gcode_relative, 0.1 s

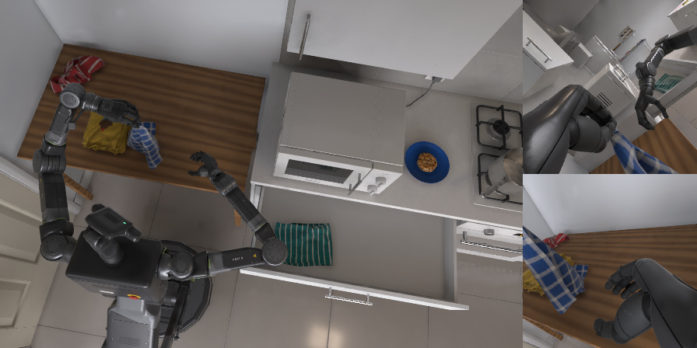R 471 -163 972, -2 78 -62, 100 2 0, 47, tips 15 16 124, 21 78 126, 4 78 126, -13 78 122, -28 80 109. L 520 36 1173, 0 -53 -85, 12 84 -52, 0, tips 15 -51 119, 17 -57 125, 3 -53 124, -12 -49 122, -27 -52 109. Base. Camera -52 -452 2441, 34 0 -94, 14 -99 5

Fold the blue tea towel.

T2 G91 G1 X-7.5 Y-1.3 Z-2.3 A0.4 B0.4 C-1.4 S0.0
